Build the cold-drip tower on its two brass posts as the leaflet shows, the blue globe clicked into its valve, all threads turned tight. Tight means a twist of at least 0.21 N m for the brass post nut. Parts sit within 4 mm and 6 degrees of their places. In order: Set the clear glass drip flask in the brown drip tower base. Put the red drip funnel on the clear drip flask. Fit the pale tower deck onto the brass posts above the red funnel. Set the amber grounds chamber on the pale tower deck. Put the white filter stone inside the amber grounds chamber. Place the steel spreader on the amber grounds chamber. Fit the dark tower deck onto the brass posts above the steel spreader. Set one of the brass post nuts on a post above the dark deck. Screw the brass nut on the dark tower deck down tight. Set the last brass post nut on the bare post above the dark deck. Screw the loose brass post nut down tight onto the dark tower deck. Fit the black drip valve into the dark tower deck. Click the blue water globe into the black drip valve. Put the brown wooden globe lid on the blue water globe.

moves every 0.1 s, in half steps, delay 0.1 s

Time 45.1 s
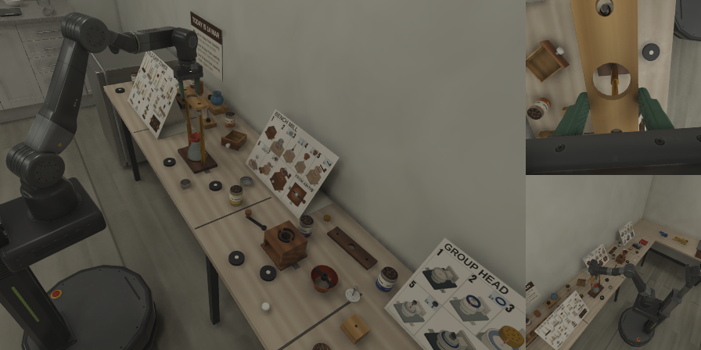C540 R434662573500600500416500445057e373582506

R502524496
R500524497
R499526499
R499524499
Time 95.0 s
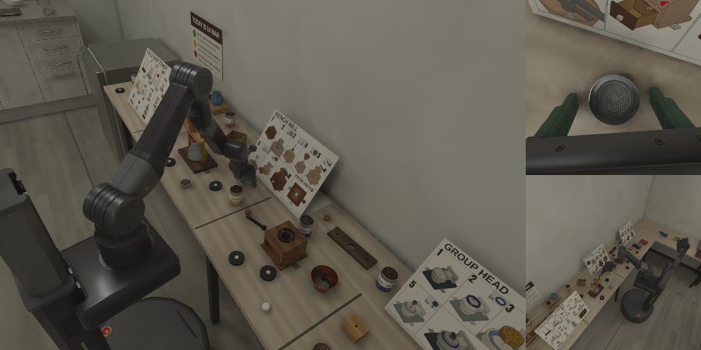C540 R499741528519594528583500444086e454605484

R500498497500502500460
R497498497500500500460
hold
R499498499500500500460
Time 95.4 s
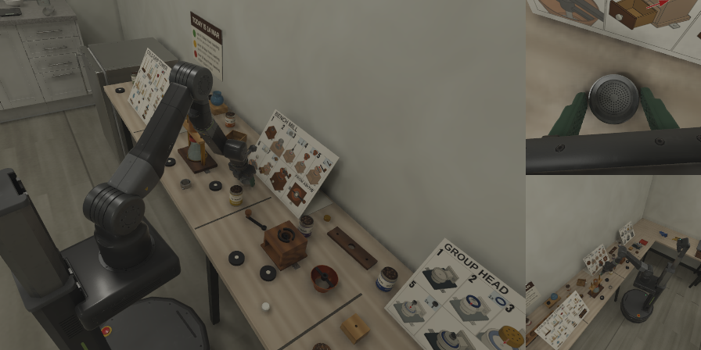C540 R499741528520594528582500443064e454605484

R501498499500500500490
R501498499500500500490
R500498497500500500490
R499490499
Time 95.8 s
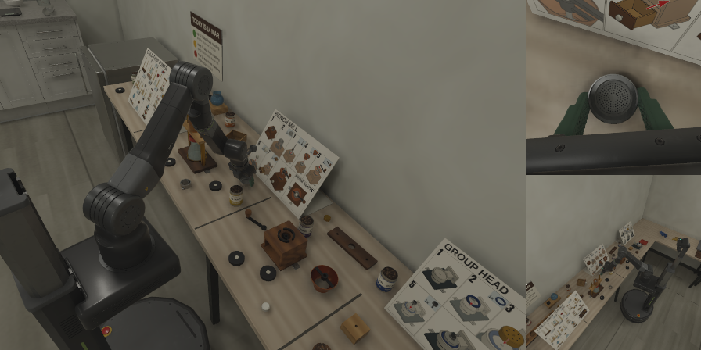C540 R500741528519594528582500443056e454605484

R499476499
R496454498
R492430500
R482412500
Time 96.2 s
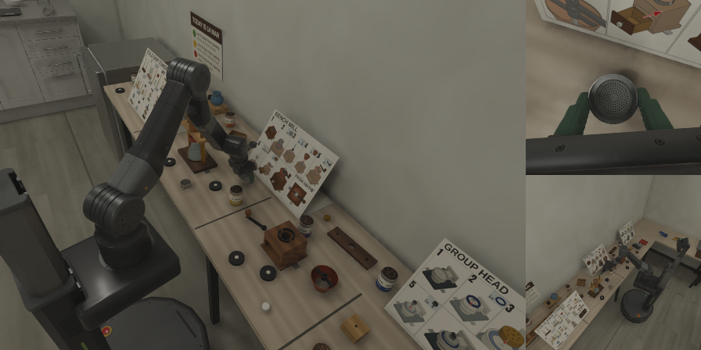C540 R499736528519594528582500443056e453601482

R470404503500498500500
R457402506500496500500
R449404509
R439412509500496500500
